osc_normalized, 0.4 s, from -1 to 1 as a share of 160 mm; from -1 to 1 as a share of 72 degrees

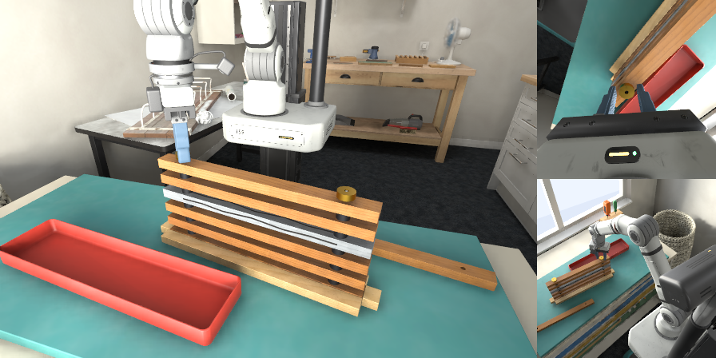R 604 46 219, 0 -1 -100, 77 64 0, 37. Base. Camera 1041 370 429, -84 -30 -45, -34 94 1

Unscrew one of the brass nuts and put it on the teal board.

[-0.001, -0.002, 0.000, 0.002, -0.004, -0.667, 0.34, 0.000, 0.000, 0.000]
